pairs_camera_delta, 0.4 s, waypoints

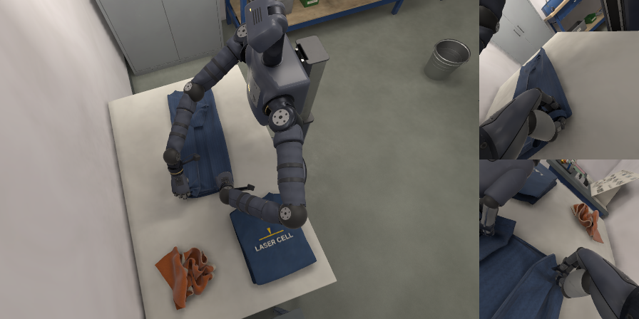R -249 150 1375, 2 37 93, 22 90 -37, 0, tips 14 51 119, 19 59 126, 3 57 125, -13 51 121, -28 54 109. L -52 119 1384, 2 36 93, 23 91 -36, 2, tips 17 -44 121, 20 -60 124, 4 -61 124, -13 -60 122, -28 -62 109. Base. Camera 2113, -4 -43 -90

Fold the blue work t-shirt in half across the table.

R: position x=+0 y=+1 z=+4 rotation rx=+0.3 ry=+0.0 rz=+0.0 thumb thumb_x=+5 thumb_y=+20 thumb_z=-12 index index_x=+1 index_y=-22 index_z=-10 middle middle_x=+1 middle_y=-9 middle_z=-4 ring ring_x=+0 ring_y=+0 ring_z=+0 little little_x=+0 little_y=+1 little_z=+0 | L: position x=-1 y=-2 z=+3 rotation rx=-0.1 ry=+0.1 rz=-0.1 grip=-2 thumb thumb_x=+3 thumb_y=-24 thumb_z=-13 index index_x=+0 index_y=+18 index_z=-7 middle middle_x=+0 middle_y=+9 middle_z=-3 ring ring_x=+0 ring_y=+3 ring_z=+0 little little_x=+1 little_y=+3 little_z=+0 | base forward=+0 left=+0 turn_left=+0.0
